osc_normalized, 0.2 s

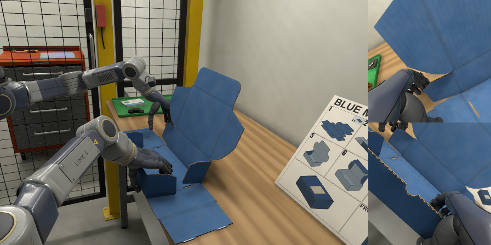R 529 -57 861, 11 5 -99, 92 38 12, 64, tips 16 11 124, 21 90 125, 4 91 124, -12 81 122, -27 82 109. L 608 232 897, -9 -20 -98, -96 -24 14, 62, tips 15 -8 124, 21 -85 126, 4 -85 126, -13 -85 122, -27 -87 109. Base. Camera 452 -671 1321, 24 88 -40, 97 -24 6

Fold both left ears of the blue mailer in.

[-0.002, 0.001, 0.001, 0.000, 0.000, 0.000, -0.02, -0.003, -0.009, -0.001, 0.001, 0.006, -0.003, 0.000, 0.000, 0.000, 0.000, 0.000, 0.000, 0.000, 0.000, 0.000, -0.173, -0.063, 0.005, 0.000, 0.000, 0.000, -0.29, 0.000, 0.000, 0.000, 0.000, 0.000, 0.000, 0.000, 0.000, 0.000, 0.000, 0.000, 0.000, 0.000, 0.000, 0.000, 0.000, 0.000, 0.000]
